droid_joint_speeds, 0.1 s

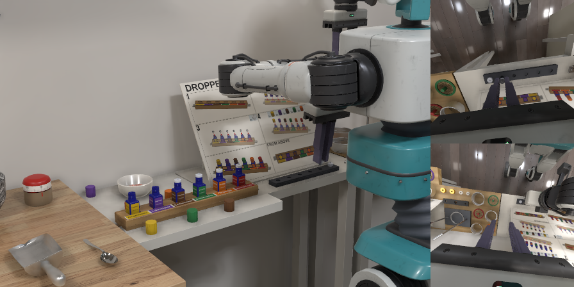R joints 116 39 -91 94 -69 104 -123, 450 -190 261, 0 0 -100, 0 100 0, 38. L joints 84 5 -91 101 75 -90 97, 384 -53 36, 14 0 -99, -1 100 0, 15. Torso joints 379. Base. Camera -768 1040 554, 80 -52 -29, -55 -84 -2

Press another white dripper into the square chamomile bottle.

[0.00, 0.00, 0.00, 0.00, 0.00, 0.00, 0.00, 0.70, 0.28, 0.20, 0.35, 0.22, 0.35, -0.31, -0.03, 1.00, 0.000, 0.000, 0.000, 0.00]
